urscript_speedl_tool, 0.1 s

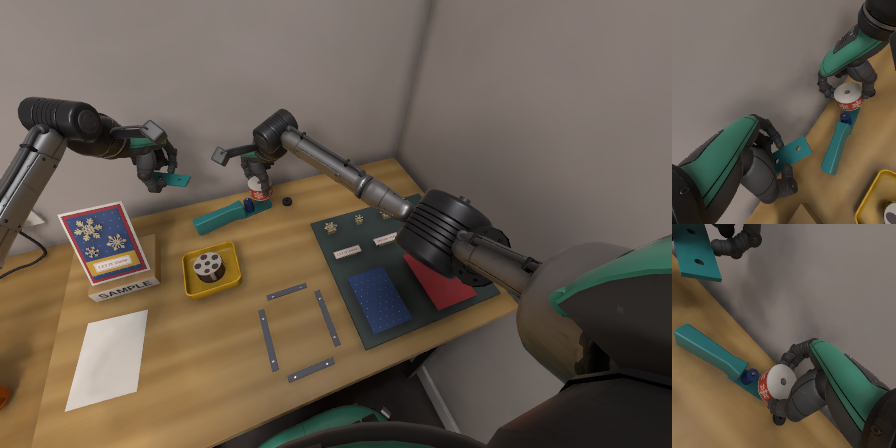R -173 479 529, -1 100 0, -59 -1 81, 46, tips 15 15 125, 24 76 125, 7 76 125, -10 43 56, -22 41 51. L -335 405 450, 0 100 -1, -3 -1 -100, 15, tips 17 -26 107, 18 -66 108, 6 -44 64, -10 -42 58, -22 -41 52. Base. Camera 556, 2 76 64, 100 -3 0

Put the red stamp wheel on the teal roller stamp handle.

speedl(in_tool([-0.001, 0.001, 0.023, 0.00, 0.00, 0.00]), a=5) # right
rq_move(171) # right
set_thumb([0.000, 0.000, 0.000]) # right
set_index([0.000, 0.000, 0.000]) # right
set_middle([0.000, 0.000, 0.000]) # right
set_ring([0.000, 0.000, 0.000]) # right
set_little([0.000, 0.000, 0.000]) # right
speedl(in_tool([0.000, 0.000, 0.000, 0.00, 0.00, 0.00]), a=5) # left
rq_move(255) # left
set_thumb([0.000, 0.000, 0.000]) # left
set_index([0.000, 0.000, 0.000]) # left
set_middle([0.000, 0.000, 0.000]) # left
set_ring([0.000, 0.000, 0.000]) # left
set_little([0.000, 0.000, 0.000]) # left
set_base([0.000, 0.000, 0.00])
